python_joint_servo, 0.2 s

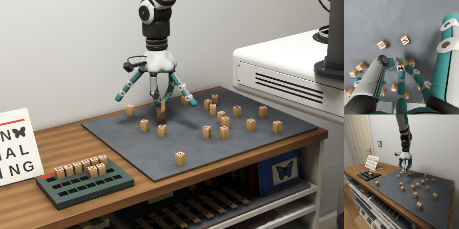R joints -6 52 92 0 36 58, 633 59 941, 0 0 -100, 62 -79 0, 17, tips 0 -17 147, 110 -35 132, 10 13 147, -9 13 147, -107 -35 135. Torso joints 840. Base. Camera -535 853 1444, 76 -54 -36, -59 -80 -4
arm.servo_j([-0.102, 0.902, 1.602, -0.004, 0.633, 1.014])
arm.gripper.move(0.017)
arm.move_thumb(0.000, -0.017, 0.147)
arm.move_index(0.110, -0.035, 0.132)
arm.move_middle(0.010, 0.013, 0.147)
arm.move_ring(-0.009, 0.013, 0.147)
arm.move_little(-0.107, -0.035, 0.135)
torso.move(0.840)
base.move(0.000, 0.000, 0.000)

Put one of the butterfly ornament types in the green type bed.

arm.servo_j([-0.223, 0.870, 1.643, 0.002, 0.625, 0.887])
arm.gripper.move(0.014)
arm.move_thumb(0.000, -0.015, 0.146)
arm.move_index(0.111, -0.036, 0.131)
arm.move_middle(0.009, 0.013, 0.146)
arm.move_ring(-0.008, 0.011, 0.146)
arm.move_little(-0.111, -0.036, 0.131)
